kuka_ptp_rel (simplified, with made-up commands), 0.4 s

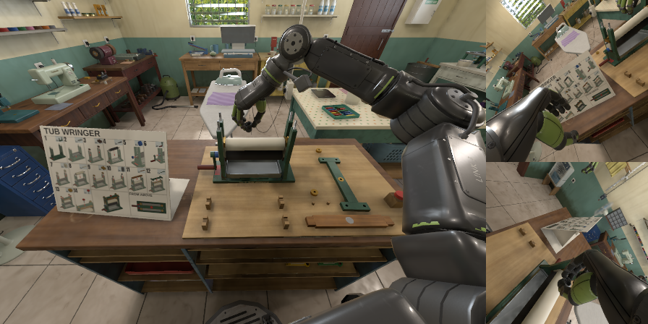R joints 109 44 -87 84 117 -74 -48, 527 -164 279, 23 -8 -97, 8 99 -6, 14, tips 15 33 124, 21 62 125, 4 63 126, -13 58 122, -27 59 109. L joints 82 74 -27 118 97 -107 28, 353 330 342, 0 0 -100, -97 26 0, 44, tips 15 -18 124, 21 -76 126, 4 -77 125, -13 -77 122, -28 -79 109. Torso joints 431. Base. Head -16 42. Camera 103 -22 527, 71 -20 -67, -27 -96 0

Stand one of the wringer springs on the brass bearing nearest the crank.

R: PTP_REL {A1 0.52, A2 -19.66, A3 -0.27, A4 -29.48, A5 5.13, A6 -6.14, A7 2.80}
R: GRIP(0.4)
R: SET_ring({ring_x 0.0, ring_y -0.9, ring_z 0.0})
L: PTP_REL {A1 0.29, A2 -0.13, A3 0.04, A4 -0.06, A5 0.09, A6 -0.29, A7 0.10}
SET_torso({t1 -1.0})
